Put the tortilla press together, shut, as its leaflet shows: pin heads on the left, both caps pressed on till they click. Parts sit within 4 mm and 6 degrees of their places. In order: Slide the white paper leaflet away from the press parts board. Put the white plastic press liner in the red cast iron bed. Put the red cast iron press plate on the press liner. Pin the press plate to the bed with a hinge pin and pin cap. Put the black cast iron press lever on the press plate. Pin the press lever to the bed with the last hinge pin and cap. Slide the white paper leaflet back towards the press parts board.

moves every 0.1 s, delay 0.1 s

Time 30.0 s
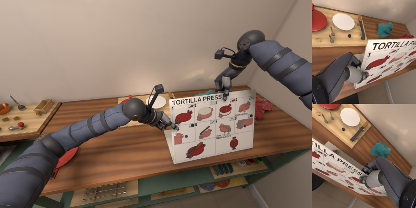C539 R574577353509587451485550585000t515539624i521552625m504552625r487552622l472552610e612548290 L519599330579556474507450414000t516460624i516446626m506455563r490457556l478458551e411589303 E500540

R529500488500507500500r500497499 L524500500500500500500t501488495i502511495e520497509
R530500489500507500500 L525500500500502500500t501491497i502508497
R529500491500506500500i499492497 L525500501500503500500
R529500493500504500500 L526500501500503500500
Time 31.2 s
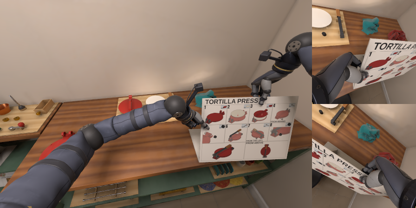C539 R609577347501587450497550586000t515539624i521552625m504552625r487552622l472551609e622549276 L552599332577556469502450413000t515460624i516446626m506455563r490457556l478458551e440586310 E500540

R528500502r501496498 L527501502t501489496i502510496e522487504
R528500501500501500500 L527501502t501487495i502512495e521481505
R527501502 L527500502t502485494i503514494e521479504
R528501502500501499500 L527500503500501500500t502483493i503515494e522481502
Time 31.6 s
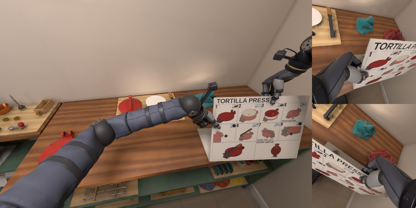C539 R623577347500586450497550586000t515539624i521552625m504552625r488552621l472551609e621548277 L566599332577556469501450413000t515460624i516447625m506455563r490457556l478458551e453578312 E500540

R527500502 L527500502t502481492i503517492e524480501
R525500502 L525500502t500487495i500512495e522480500
R521501501 L521500502t499492497i499508497e519483499
R512501500 L512500501t500492497e512490499
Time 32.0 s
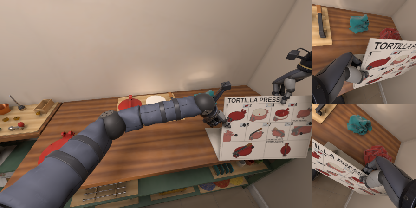C539 R633577348501586450498550586000t515539624i521552625m504552625r488552621l472551609e620547278 L576599333576556468501450414000t516459624i517447625m506455563r490457556l478458551e461571312 E500540

Lt501489496i502509496
Lt501492497i501508497
R500500501500501500500
hold
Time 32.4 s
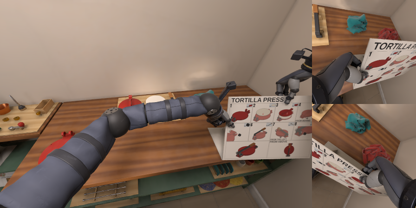C539 R636577348501586450498550586000t515539624i521552625m504552625r488552621l472551609e620546279 L579599333576556468501450413000t515460624i516446625m506455563r490457556l478458551e464569312 E500540

hold
Rt501515494i499495497m500496498r500498499l500499500 Lt501494498i501506498
Rt500505498i500498499m500499499r500499500 Lt500498499i500502499
Rt500499500i500501500m500501500r500501500l500501500 Lt500501500i500499500
Rt500498500i500502500m500502500r500502500l500502500 Lt500502500i500498500
Rt500497500i500504500m500504500r500504500l500503500 Lt500503500i500496500
Rt500497500i500505500m500505500r500505500l500505500 Lt500504500i499495500
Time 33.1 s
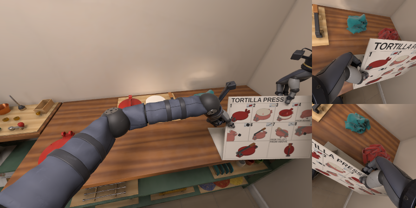C539 R636577348500586450498550586002t515536624i521553624m504553625r488553622l472552609e619546279 L579599333576556468501450413000t515462624i516445625m506455563r490457556l478458551e463569312 E500540

Rt500488500i500513501m500513500r500513500l500515500 Lt500512500i499488500m500500502r500502503l501502502
Rt500490500i500512501m500512500l500513500 Lm500501507r500503504l500501502
Rt500493500r500509500l500509500 Li499492500m500501505r500502506l501502506
Ri500504500r500505500l500506500 Lm500503505l500501503
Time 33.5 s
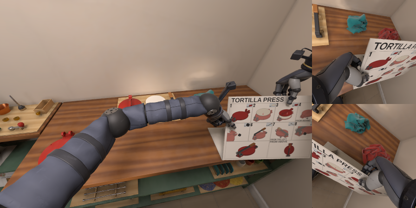C539 R636577348500586450499550586025t515526624i521566625m504566625r488565622l472566609e619546279 L579599333576556468501450413013t515473624i516434625m506456567r490459559l478459553e463569312 E500540

Rm500502500 Lm500501504l501502503
Lt500501501r500500502l501501503
Lm500500502r500500502
Rl500501500 Lm500499503r500500502l500500502
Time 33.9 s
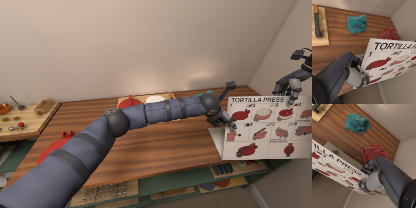C539 R636577348501586450499550586028t515525624i521568625m504569625r487569622l472570609e620546279 L579599333577556468501450413015t515475624i515432625m506458572r490460564l479461558e463569312 E500540

L499500500r500500502
R500495503 L494500500m500499503l500500501e493495503
R500489506 L487500500m499499503e486495505
R498481510501501499500 L477499501m500499501e477499506
R493476514501502500500 L468500502500499499500
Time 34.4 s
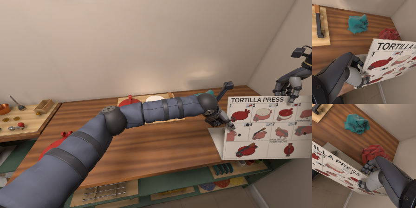C539 R636574350500587450499550587028t515525624i521568625m504569625r487569622l472571609e616543283 L575599334577556468501450413016t515475625i515432625m506457575r490460566l479462559e457568314 E500540

R479478518500505503500 L458499509499496498500m500500499
R465485521499509506500 L451498519497494497500
R454492523498513508500 L450498530496491496500e455504501
R447498523498515510500 L451497537495488496500e459501499
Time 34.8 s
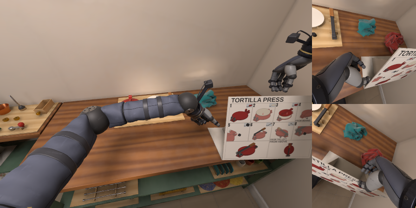C539 R625566358489586450505550586028t515525624i521568625m504569625r487569622l472571609e607538293 L556598340581552473506448415016t515475625i515432625m506457574r490460566l479462559e438571315 E500540

R446501522498515511500 L452496540494486495500e463502497
R446501521498515511500 L453496541493486495500
R445501521498516512500 L452496540494487495500
R445501521498516512500e488507509 L451497541494486495500
